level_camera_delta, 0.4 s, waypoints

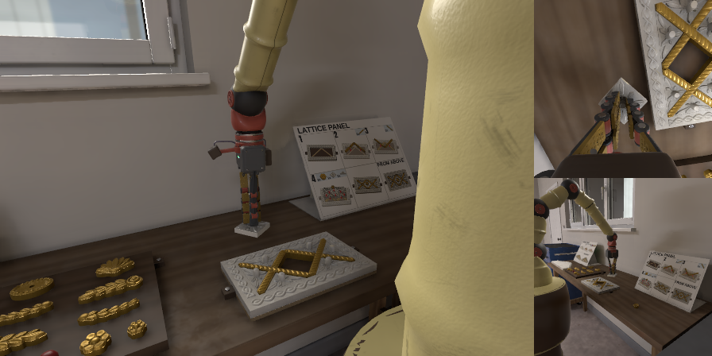R -49 278 645, -3 100 1, 27 1 -96, 10. Base. Camera 1160, -1 27 96, 100 5 0

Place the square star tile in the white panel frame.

R565494425497486505490 B500500500
